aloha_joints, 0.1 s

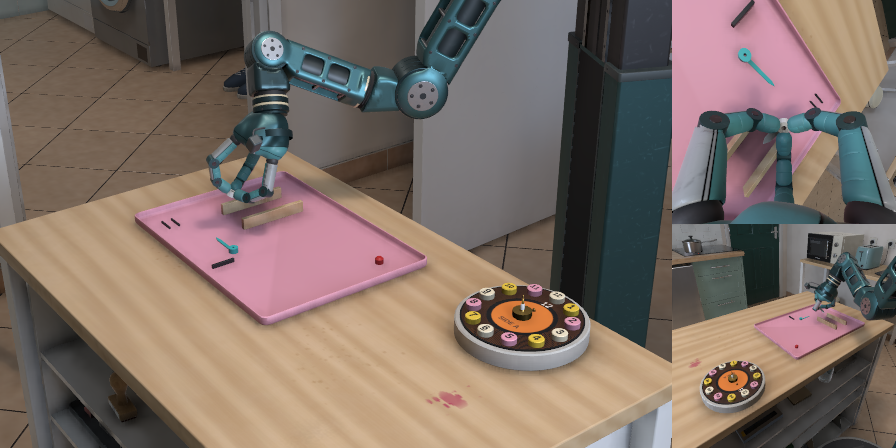R joints 3 22 92 34 -110 51, 572 43 66, 52 4 -85, 57 -77 30, 10, tips 0 -14 136, 12 7 136, -11 6 136. Torso joints 680. Base. Camera 684 1746 860, -15 -88 -45, -98 18 -2
[0.051, 0.383, 1.603, 0.595, -1.915, 0.883, 0.07, 0.000, -0.014, 0.136, 0.012, 0.007, 0.136, -0.011, 0.006, 0.136, 0.680, 0.000, 0.000, 0.000]

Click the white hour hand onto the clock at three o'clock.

[0.004, 0.284, 1.822, 0.425, -1.948, 0.550, 0.00, 0.000, -0.012, 0.134, 0.007, 0.004, 0.133, -0.006, 0.004, 0.133, 0.680, 0.000, 0.000, 0.000]
